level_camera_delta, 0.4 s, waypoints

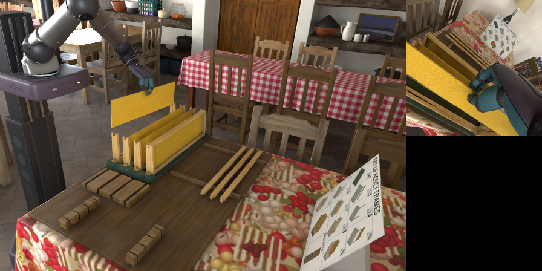R -232 482 1361, 5 100 -5, 90 -7 -44, 0, tips 15 39 124, 24 53 125, 7 52 125, -10 43 56, -22 42 51. Base. Camera 1526, 2 45 89, 100 -5 0

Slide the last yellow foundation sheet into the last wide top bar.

R499491500t501511496i499496498m499493496r500500500l501500500 B500500500
